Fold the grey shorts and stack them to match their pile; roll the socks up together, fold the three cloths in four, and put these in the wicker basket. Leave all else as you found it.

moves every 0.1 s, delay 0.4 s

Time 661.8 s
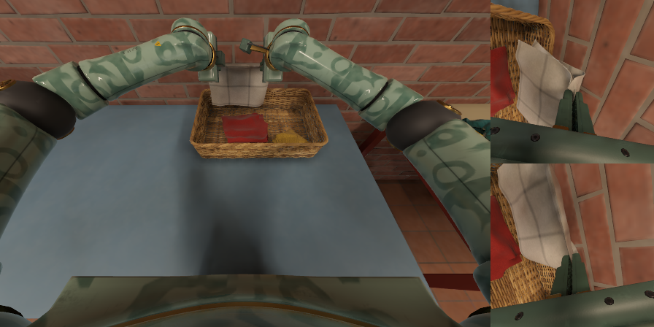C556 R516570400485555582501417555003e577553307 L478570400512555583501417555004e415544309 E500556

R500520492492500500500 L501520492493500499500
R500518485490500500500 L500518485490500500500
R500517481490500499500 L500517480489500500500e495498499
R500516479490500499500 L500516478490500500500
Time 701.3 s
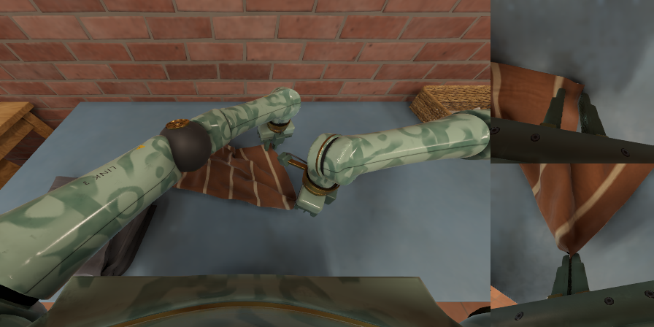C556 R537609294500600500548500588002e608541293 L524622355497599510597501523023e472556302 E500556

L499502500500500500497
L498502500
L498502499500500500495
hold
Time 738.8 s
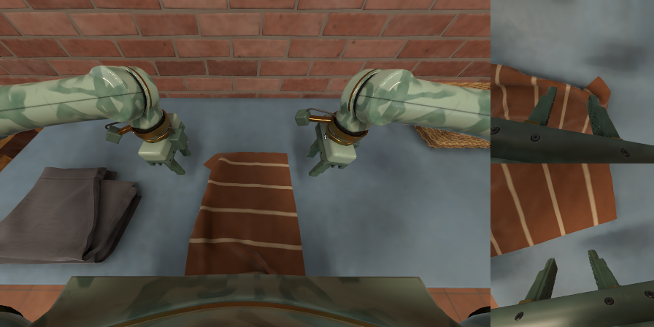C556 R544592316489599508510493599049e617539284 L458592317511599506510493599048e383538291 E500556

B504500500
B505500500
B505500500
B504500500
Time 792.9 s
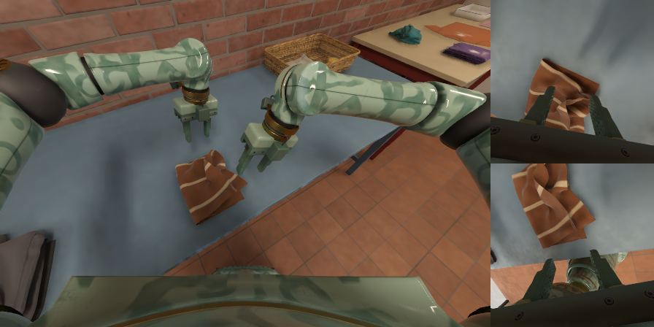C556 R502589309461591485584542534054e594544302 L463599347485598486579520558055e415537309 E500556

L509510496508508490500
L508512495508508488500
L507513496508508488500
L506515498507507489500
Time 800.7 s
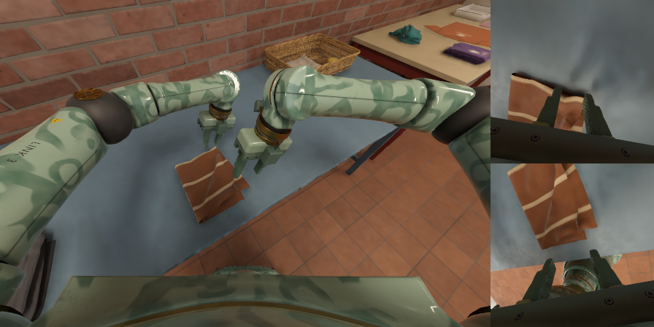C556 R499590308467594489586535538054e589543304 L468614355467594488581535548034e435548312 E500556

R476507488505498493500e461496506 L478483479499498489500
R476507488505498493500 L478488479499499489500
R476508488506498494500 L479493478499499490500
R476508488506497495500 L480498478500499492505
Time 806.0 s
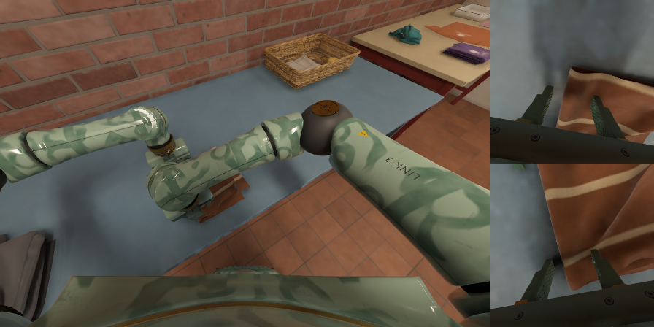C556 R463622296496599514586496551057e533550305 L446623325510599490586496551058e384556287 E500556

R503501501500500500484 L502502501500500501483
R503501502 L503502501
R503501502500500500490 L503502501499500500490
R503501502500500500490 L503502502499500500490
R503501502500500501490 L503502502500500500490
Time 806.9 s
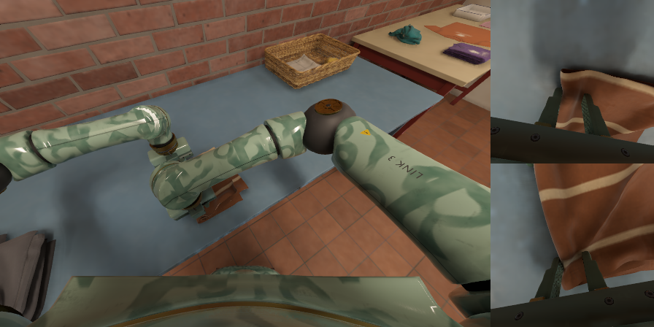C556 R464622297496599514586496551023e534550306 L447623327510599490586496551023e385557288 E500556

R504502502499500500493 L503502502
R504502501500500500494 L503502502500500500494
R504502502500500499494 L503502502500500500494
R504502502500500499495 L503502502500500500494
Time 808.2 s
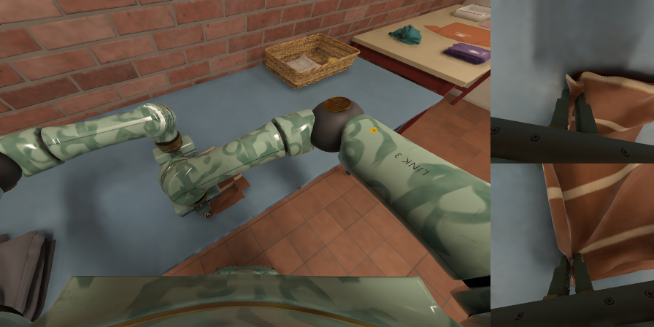C556 R467622299496599514586497551008e537548307 L450622328510599490586496551011e387557290 E500556

R505480503503500495500 L504479503503499495500
R506481503503500495500 L505480504503500495500
R506483502503500495500 L506483504503500496500
R504489501 L504490502
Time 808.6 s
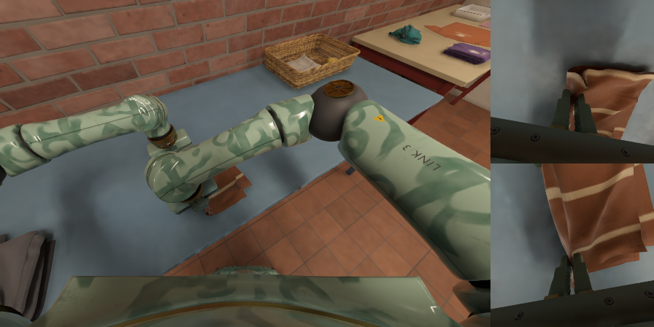C556 R468614300503598518585488551007e534541307 L451614328517598494586488550009e384554288 E500556

hold
hold
hold
hold
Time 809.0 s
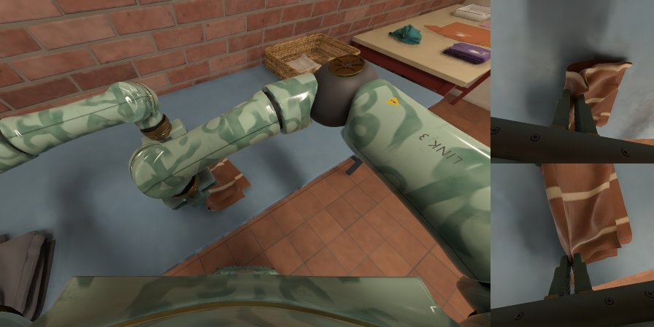C556 R471606301510597522584480550007e532533306 L454606330524597498584480550009e382552287 E500556

L500499500
R503495501500500499500 L502494502501500499500
R507485504501500498500 L507485505502500497500
R510478506502500496500e506485501 L511478507502500496500
R512476507503500496500e505482500 L513475507502500496500
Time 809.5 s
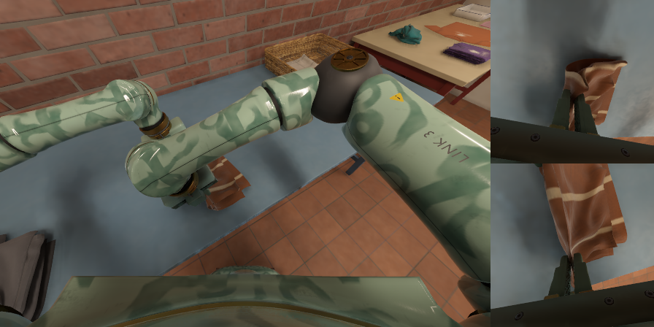C556 R471605301511597523584479550007e532532306 L454605330524597498584480550009e382551287 E500556

R513476507503500496500 L513475508502500496500
R514476508502500495500 L513475508503500496500
R514476508502499495500 L513475508503500496500
R514475508503498496500 L513474509503498496500
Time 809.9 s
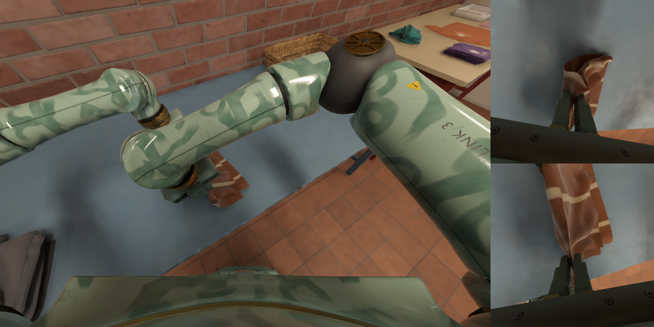C556 R474599303514596524583475549007e534528306 L457599332528596501583475550009e383550288 E500556

R515474509503497496500 L513474509503497496500
R516474510502497496500 L514474509503497496500
R516475511502497496500e513486499 L513475509503497496500
R516476512503497496500 L512475509502497496500
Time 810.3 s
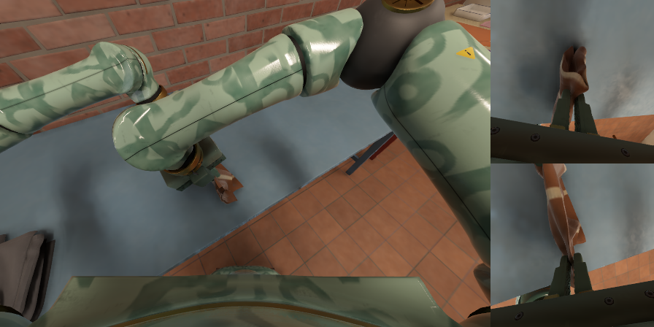C556 R480588307520594528581468549007e537518306 L463588335534594504581469549009e385546291 E500556

R517477513503495496500 L511476508502494497500
R518479513502490497500 L510479507502490498500
R519480515501486499500 L509480506502486499500
R520481517501485499500 L508481505501485499500
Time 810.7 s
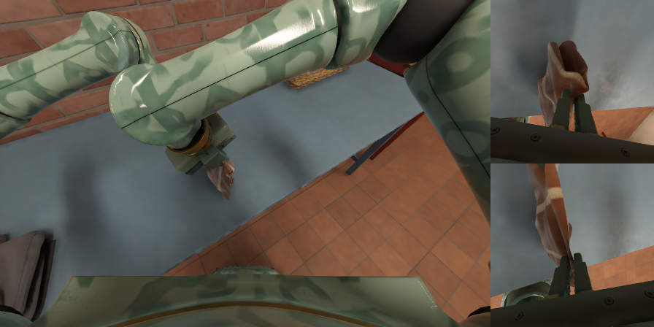C556 R487577311523592533577462552007e542511305 L468577339539592510577462551009e387543294 E500556

R520482518501485499500 L507481505501485499500
R519482519501485499500 L507482504501485500500
R519484518501486499500e533513503 L507484503501485500500
R519485518501486499500 L507485503501485499500
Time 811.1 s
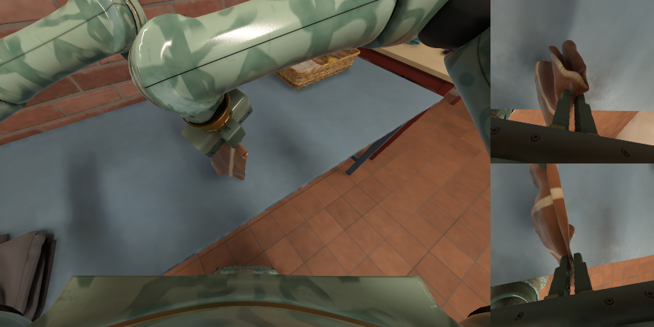C556 R495568318520590539566459562007e552507305 L473568343539590518566458562009e390538296 E500556

R517487519501485499500 L507486504501485499500
R516487518500484500500 L507486503501485500500
R515489517500484500500 L508488502500484501500
R515489518501484500500 L509490502500484500500
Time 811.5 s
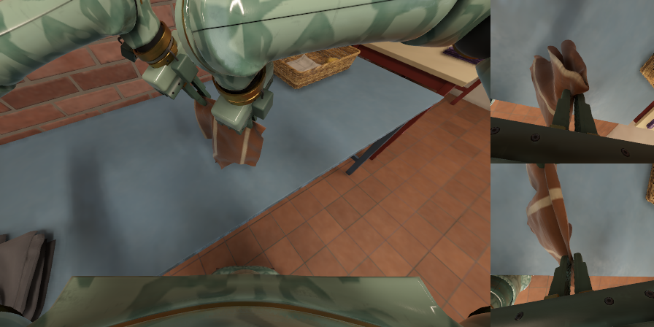C556 R503560325512589543550457575007e567510306 L476561344535589528550457575009e393531298 E500556

R513490519501484500500 L508490501500484500500
R512491519500484500500 L508490500500484500500
R512492519500484500500 L509491499500483500500
R512492519501484500500 L509492498500483500500
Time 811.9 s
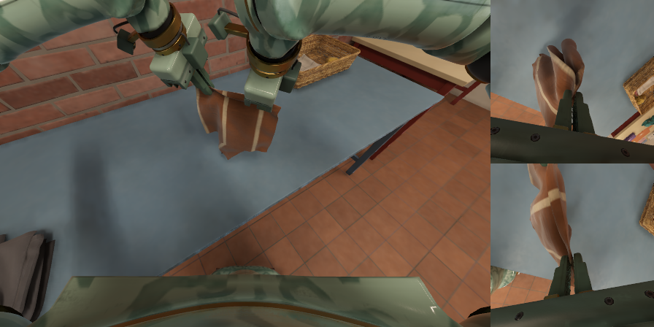C556 R510555333501589545531457585007e579517306 L479555345528589536531456584004e397524300 E500556

R509494515501487500500 L507494499500488500500
L503497499500494500500
hold
hold
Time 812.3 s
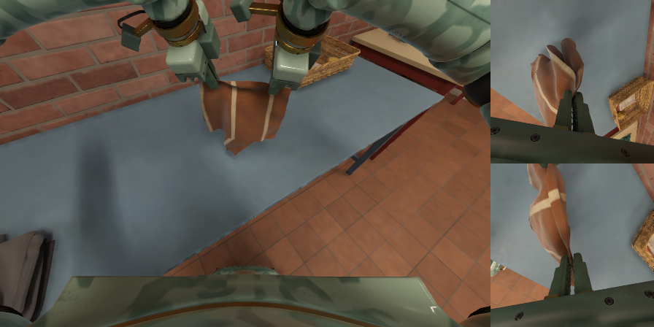C556 R516551343489589544507456590007e589528304 L483551345517589542506456590004e405514302 E500556

hold
hold
hold
hold
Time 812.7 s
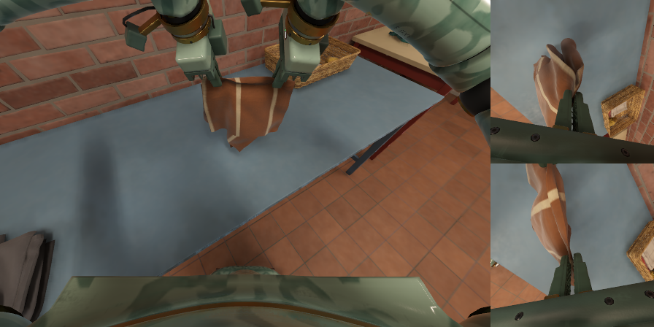C556 R518550345487589544502456590007e590530304 L484550345515589543501456590004e407512303 E500556

hold
hold
hold
hold
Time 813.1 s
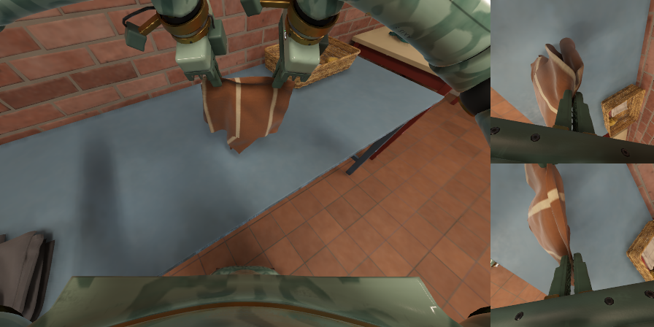C556 R517550345487589544502456590007e589530304 L484550345515589543501456590004e407512303 E500556

hold
hold
hold
hold
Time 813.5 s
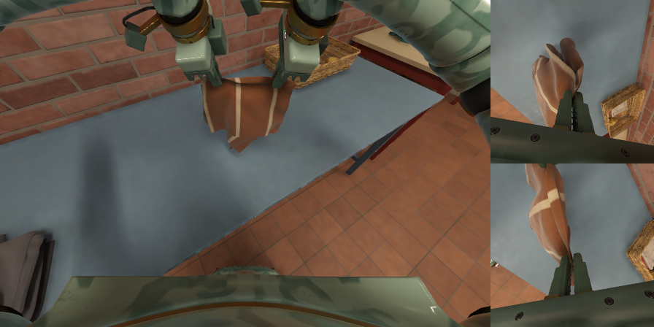C556 R517550345487589544502456590007e589530304 L484550345515589543501456590004e407512303 E500556

hold
hold
hold
hold
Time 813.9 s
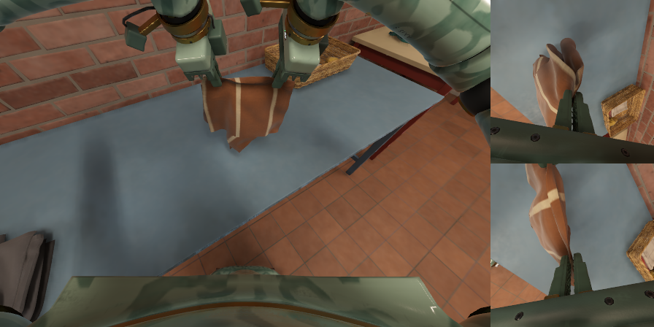C556 R517550345487589544502456590007e589530304 L484550345515589543501456590004e407512303 E500556

hold
R497500510503496500500e495511502 L496500506503497501500
R492500520505493500500e491520504 L492500512505493501500
R489502524506492501500 L490501515506491501500
R488503523507491501500 L488502514507491501500
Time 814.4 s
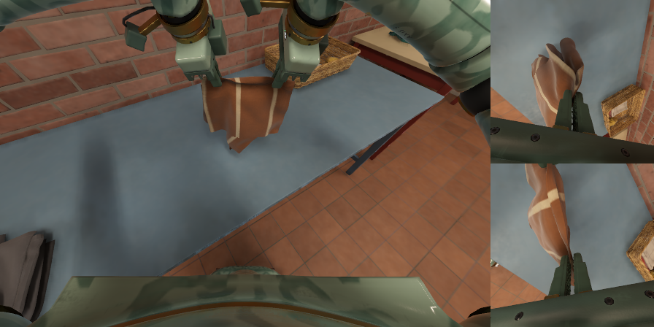C556 R517550345487589544502456590007e589530304 L484550345515589543501456590004e407512303 E500556

R488503523507491501500 L489503513507491501500
R487503523507492501500 L489503512507492501500
R487504523507492501500 L489504512506492501500
R485505523507491502500 L488505512506491501500
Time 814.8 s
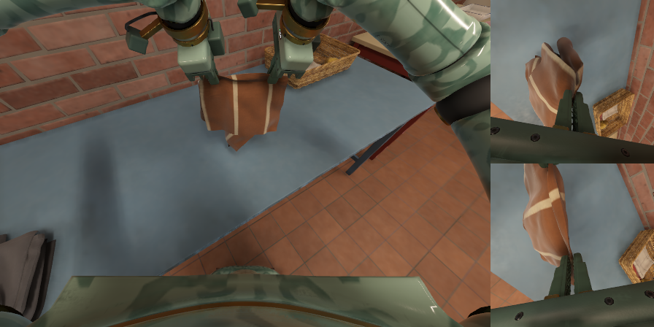C556 R515551352483586547495451587007e586536306 L481551350510586549495451587004e407512303 E500556

R483508524506490502500 L487508511505490501500
R481510525505489502500 L487511511505489501500
R479513526505489502500 L486514511504489502500
R478516525505489502500 L486516510504489502500
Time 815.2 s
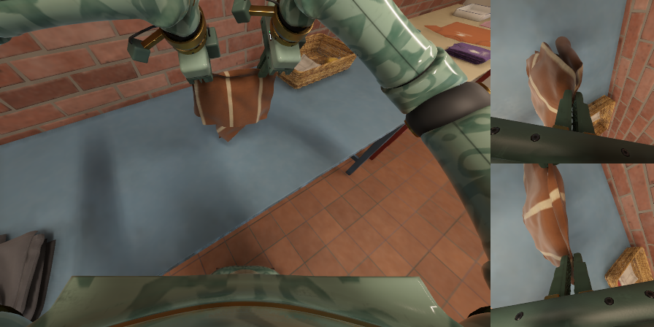C556 R509553363474581553483442580007e579546307 L476553356501581559483442580004e406513303 E500556

R481517519504488502500 L487517507504488501500
R485518511504489502500 L488517502503489501500
R489517502503494501500 L490517496502494501500
R491517494 L490517492501498501500
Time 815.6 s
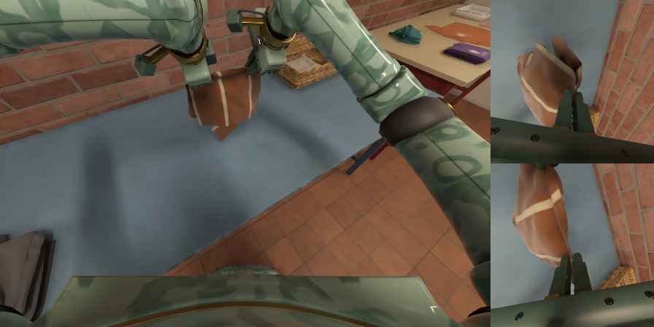C556 R501559375464577553472437572007e571552308 L470559362489576564472436572004e407515304 E500556

R489516487 L488517487
R488517484 L488517483
R487518481 L487517481
R487518479 L487518479
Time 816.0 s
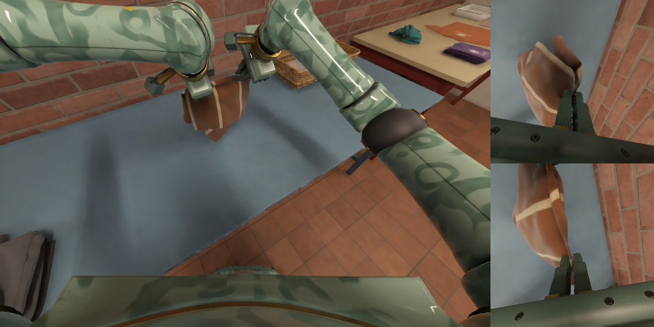C556 R495566379457574551465434566006e568556307 L466566363481574565465433565004e407517304 E500556

R487517478 L487518478
R487517477 L488518478
R489518478 L490518479
R492519479 L492518479
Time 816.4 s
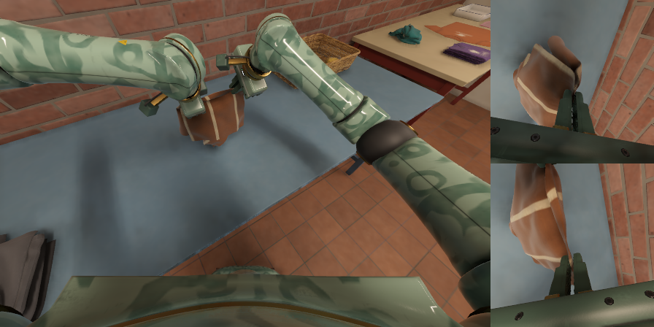C556 R490573373457574552464433565006e568562305 L460573356480573565465433565004e402520302 E500556

R496519479498499500500 L495519479498500499500
R498519479496499499500 L498519479496500498500
R499520478496500498500 L500520478496499498500
R501520477496500497500e501513493 L501520477496499498500
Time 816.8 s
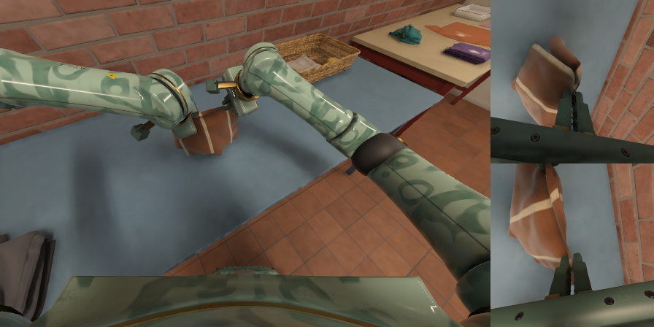C556 R484582362457574552465433565006e568570302 L455582346481574565465433565004e395525300 E500556

R504520477496500497500 L504520478496500498500
R506519479495500498500 L505519479495500498500
R507518480494500497500 L507518480494500497500
R508518480493500496500 L509519480492500496500
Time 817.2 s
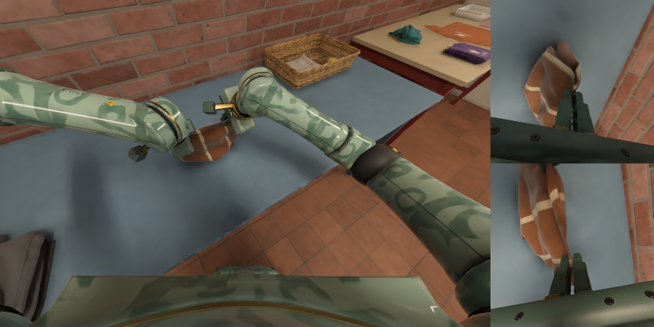C556 R483590355457576549463436568006e569573300 L454590338482576562463436568004e394528299 E500556

R509518481492500495500 L510518481492500495500
R511518482491500495500 L510517481492500495500
R511517482492500495500 L510517481492500495500
R510517481492499495500 L510517481491500495500
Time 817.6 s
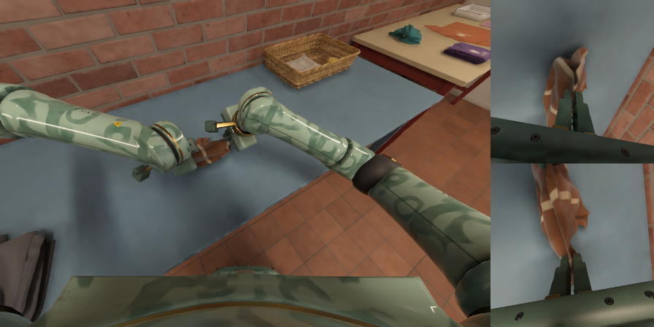C556 R485599345460581543461443572006e571578297 L455599329485581556461443572004e395532300 E500556

R511517481490500494500 L511517481490500494500
R512518481488500493500 L512518481489500494500
R512518481488500493500 L512518481488500493500e500510499
R511517481488500493500 L511517481488500493500
